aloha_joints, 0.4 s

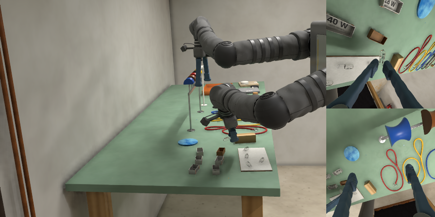R joints 86 -11 72 98 39 137 68, 455 -518 252, 0 0 -100, -44 -90 0, 124. L joints 70 10 -89 94 -107 67 -123, 393 -190 77, -24 -56 -79, 4 -82 57, 12. Camera 713 1288 562, -3 -97 -23, -100 5 -8
[1.222, 0.179, -1.548, 1.632, -1.869, 1.171, -2.151, 0.10, 1.504, -0.188, 1.257, 1.714, 0.688, 2.397, 1.180, 1.00]

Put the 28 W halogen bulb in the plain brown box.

[1.173, 0.150, -1.489, 1.522, -1.831, 1.177, -1.911, 0.07, 1.504, -0.187, 1.257, 1.714, 0.688, 2.397, 1.180, 1.00]
